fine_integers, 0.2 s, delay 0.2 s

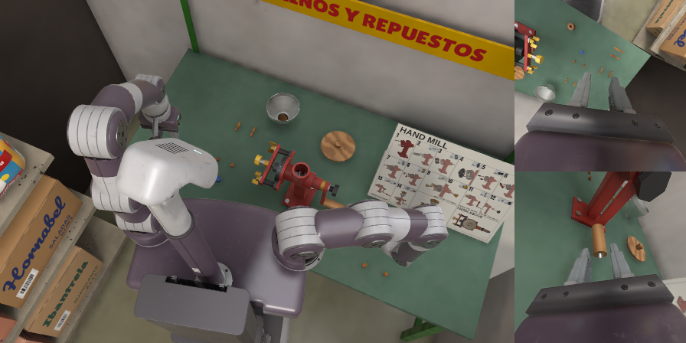R 274 -336 60, 56 75 -36, 68 -17 71, 36. L 300 202 390, 0 2 -100, -2 100 2, 34. Base. Camera -253 -187 1515, 39 10 -91, 17 -98 -4
27395,-33575,5960,-16032,-19976,-17563,3630,30043,20160,39002,347,-31365,-291,3440,0,0,0

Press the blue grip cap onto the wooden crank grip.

25649,-32611,12970,-11192,-25817,-17196,3630,30047,20181,39000,348,-31366,-288,3440,-4,-5,1
